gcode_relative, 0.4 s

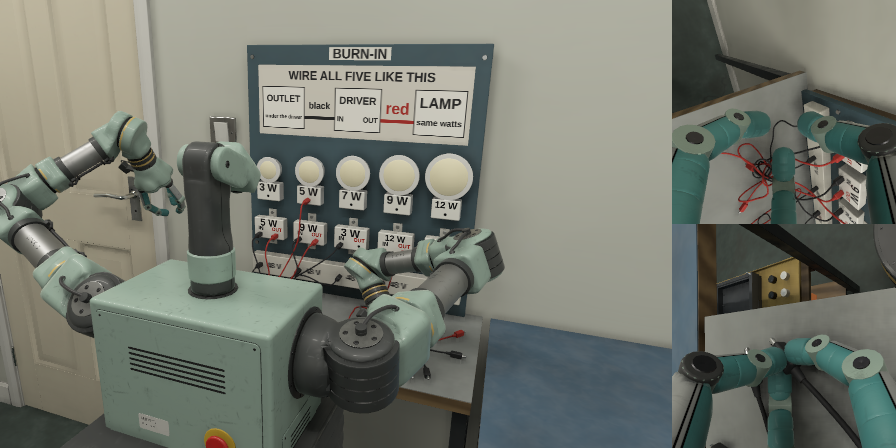R 376 -217 16, -47 -54 -70, 45 53 -72, 4, tips 0 -6 142, 11 3 145, -12 3 144. L 469 422 275, 55 0 -83, 77 37 51, 24, tips 0 20 146, 17 -10 147, -17 -10 147. Base. Camera -505 -367 583, 91 32 -28, 34 -94 2

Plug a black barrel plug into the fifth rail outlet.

T1 G91 G1 X2.7 Y-0.1 Z28.6 A3.3 B-1.0 C3.4 S1.3
T1 M100 (index) -1.2 1.8 -0.3
T1 M100 (middle) 0.2 1.8 -0.2
T2 G91 G1 X0.0 Y0.0 Z0.0 A0.0 B0.0 C0.0 S23.8
